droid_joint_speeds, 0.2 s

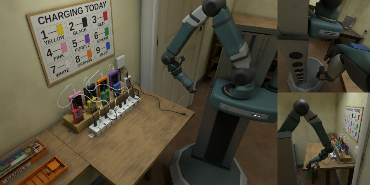R joints 97 28 126 68 -142, -1 -233 50, -35 23 -91, 59 80 -3, 13, tips 17 27 107, 17 67 108, 6 43 74. Torso joints 594. Base. Camera 1021 -93 749, -74 -34 -59, -42 91 0

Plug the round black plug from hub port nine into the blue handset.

[0.01, 0.00, 0.00, 0.00, -0.01, 0.86, 0.000, 0.000, 0.000, 0.000, 0.000, 0.000, 0.000, 0.000, 0.000, 0.000, 0.268, -0.007, -0.28]
